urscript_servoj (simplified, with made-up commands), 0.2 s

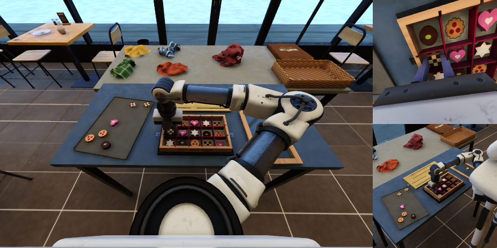R joints 54 99 -88 130 -82 86 77, 598 72 17, 0 0 -100, -1 -100 0, 30. Torso joints 592. Base. Head 0 52. Camera 246 0 511, 62 0 -78, 0 -100 0
servoj([0.9489, 1.7214, -1.5396, 2.2748, -1.4338, 1.4945, 1.3355])
rq_move(185)
set_torso([0.592])
set_base([0.000, 0.000, 0.0000])
set_head([0.0002, 0.9005])

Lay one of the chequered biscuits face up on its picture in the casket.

rq_move(178)
